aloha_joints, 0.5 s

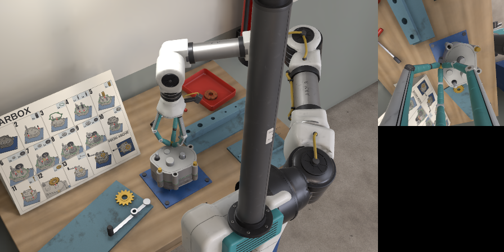R joints 105 43 -106 102 -83 81 105, 499 -129 120, 0 0 -100, -67 74 0, 5, tips 0 -9 200, 7 5 199, -9 3 200. Torso joints 323. Base. Camera -408 406 1342, 56 -37 -74, -54 -84 1
[1.836, 0.745, -1.843, 1.783, -1.455, 1.414, 1.839, 0.03, 0.000, -0.009, 0.200, 0.007, 0.005, 0.199, -0.009, 0.003, 0.200, 0.323, 0.000, 0.000, 0.000]

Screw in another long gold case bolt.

[1.847, 0.737, -1.866, 1.776, -1.445, 1.400, 2.582, 0.00, 0.000, -0.009, 0.199, 0.006, 0.005, 0.199, -0.009, 0.003, 0.199, 0.324, 0.000, 0.000, 0.000]
